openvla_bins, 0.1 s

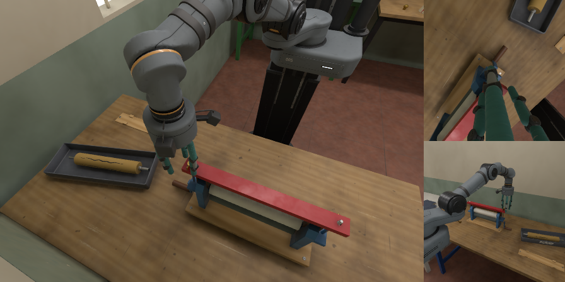R -77 64 538, 2 61 79, -82 -44 36, 56. Base. Camera 690, -2 -60 -80

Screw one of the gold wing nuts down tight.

130 128 128 128 128 128 112 128 128 128
